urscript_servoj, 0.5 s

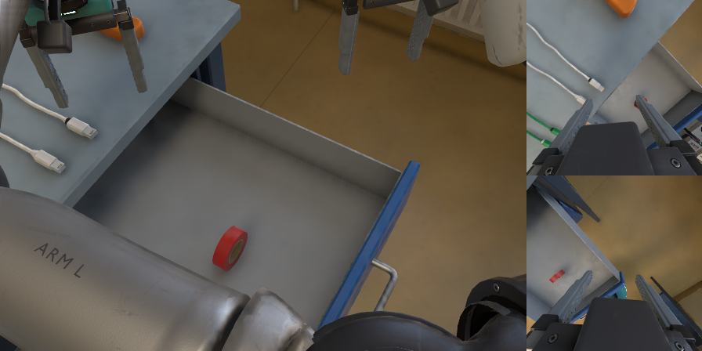R joints 87 18 -86 79 -93 93 -119, 462 -23 235, 0 0 -100, 0 -100 0, 80. L joints 86 53 -78 76 86 -98 23, 473 319 263, 0 0 -100, 0 -100 0, 80. Torso joints 205. Camera -6 236 751, 54 -12 -84, -24 -97 -2
servoj([1.5219, 0.3168, -1.4972, 1.3776, -1.6275, 1.6190, -2.0826]) # right
rq_move(0) # right
servoj([1.5042, 0.9279, -1.3656, 1.3333, 1.4963, -1.7088, 0.3970]) # left
rq_move(0) # left
set_torso([0.205])

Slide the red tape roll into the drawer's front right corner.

servoj([1.5249, 0.3680, -1.4928, 1.4327, -1.6216, 1.6255, -2.0790]) # right
servoj([1.4783, 0.9823, -1.3552, 1.5228, 1.5132, -1.7070, 0.4232]) # left
rq_move(89) # left
